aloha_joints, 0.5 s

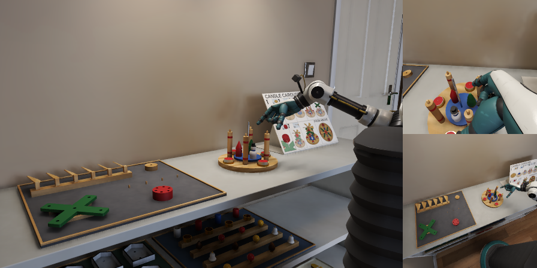R joints 8 38 113 43 -61 56, 529 -310 986, 29 60 -74, 90 -43 0, 71, tips 16 -12 123, 15 106 124, 6 43 76, -10 40 66, -21 39 59. Torso joints 377. Base. Camera 33 871 1205, 56 -81 -20, -82 -57 0
[0.142, 0.669, 1.981, 0.745, -1.068, 0.980, 0.74, 0.016, -0.012, 0.123, 0.015, 0.106, 0.124, 0.006, 0.043, 0.076, -0.010, 0.040, 0.066, -0.021, 0.039, 0.059, 0.377, 0.000, 0.000, 0.000]

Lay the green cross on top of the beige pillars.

[0.316, 0.661, 1.891, 0.877, -1.228, 0.688, 0.45, 0.016, 0.011, 0.124, 0.015, 0.084, 0.126, 0.006, 0.043, 0.073, -0.010, 0.040, 0.065, -0.021, 0.039, 0.059, 0.377, 0.000, 0.000, 0.000]
